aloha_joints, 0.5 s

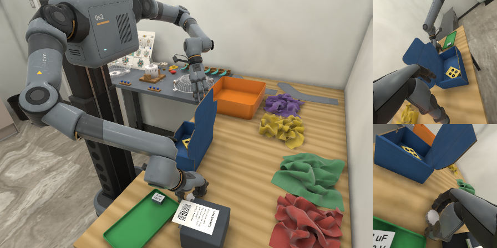R joints 34 50 -50 73 98 -46 -65, 582 -259 17, 6 0 -100, 36 93 2, 49, tips 17 14 123, 26 79 125, 6 79 124, -13 40 66. L joints 11 77 -35 124 -111 36 164, 408 146 174, 14 1 -99, -55 83 -7, 93, tips 16 8 123, 29 -101 125, 6 -102 125, -17 -101 122. Torso joints 771. Base. Camera 828 -689 639, -42 72 -55, 88 48 -4
[0.184, 1.347, -0.602, 2.171, -1.938, 0.636, 2.869, 0.97, 0.016, 0.008, 0.123, 0.029, -0.101, 0.125, 0.006, -0.102, 0.125, -0.017, -0.101, 0.122, 0.586, 0.880, -0.879, 1.279, 1.703, -0.802, -1.140, 0.51, 0.017, 0.014, 0.123, 0.026, 0.079, 0.125, 0.006, 0.079, 0.124, -0.013, 0.040, 0.066, 0.771, 0.000, 0.000, 0.000]

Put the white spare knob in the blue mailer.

[0.185, 1.346, -0.603, 2.169, -1.936, 0.637, 2.866, 0.97, 0.016, 0.008, 0.124, 0.029, -0.101, 0.125, 0.006, -0.102, 0.125, -0.018, -0.102, 0.122, 0.586, 0.874, -0.879, 1.270, 1.705, -0.803, -1.147, 0.27, 0.017, 0.020, 0.123, 0.025, 0.069, 0.125, 0.006, 0.071, 0.124, -0.013, 0.040, 0.066, 0.771, 0.000, 0.000, 0.000]
